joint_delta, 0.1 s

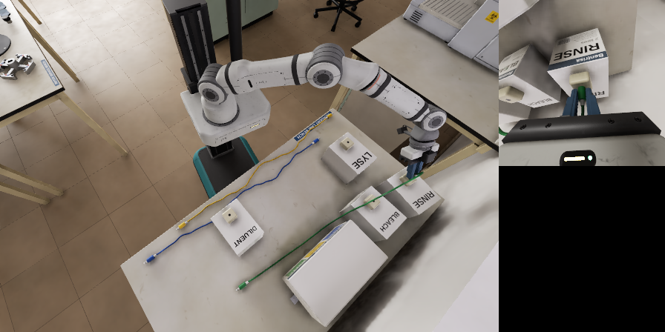R joints -46 60 53 146 -52 -109, 678 507 168, 54 -7 -84, 12 99 -1, 14. Torso joints 523. Base. Camera 689 -173 927, -38 19 -91, 45 89 0

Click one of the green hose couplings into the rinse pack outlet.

R499500495498489502518
